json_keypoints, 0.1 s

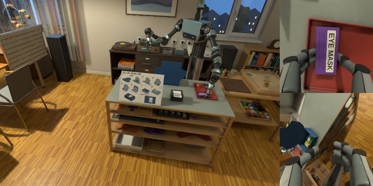R 602 -197 1096, 17 49 -85, 1 -87 -50, 38, tips 0 -28 145, 12 27 146, -12 27 147. L 415 650 824, 14 -10 -98, -56 -83 0, 50, tips 0 34 145, 12 -33 146, -12 -33 146. Base. Camera 1778 1536 1754, -44 -72 -54, -86 50 3
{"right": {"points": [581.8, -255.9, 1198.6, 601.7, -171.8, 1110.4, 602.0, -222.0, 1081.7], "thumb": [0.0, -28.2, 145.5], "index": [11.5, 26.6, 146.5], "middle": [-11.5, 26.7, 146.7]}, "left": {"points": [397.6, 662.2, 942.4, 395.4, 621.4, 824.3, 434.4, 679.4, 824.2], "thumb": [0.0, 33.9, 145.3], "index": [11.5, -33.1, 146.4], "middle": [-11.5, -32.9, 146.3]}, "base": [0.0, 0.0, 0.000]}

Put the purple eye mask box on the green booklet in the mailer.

{"right": {"points": [581.7, -256.3, 1198.4, 601.7, -172.1, 1110.4, 601.9, -222.0, 1081.6], "thumb": [0.0, -28.3, 145.4], "index": [11.5, 25.9, 146.3], "middle": [-11.5, 26.9, 146.7]}, "left": {"points": [397.4, 661.5, 945.7, 399.3, 626.9, 827.6, 430.1, 672.6, 827.5], "thumb": [0.0, 23.9, 143.3], "index": [11.5, -24.7, 144.6], "middle": [-11.5, -24.5, 144.5]}, "base": [0.1, -0.2, 0.000]}
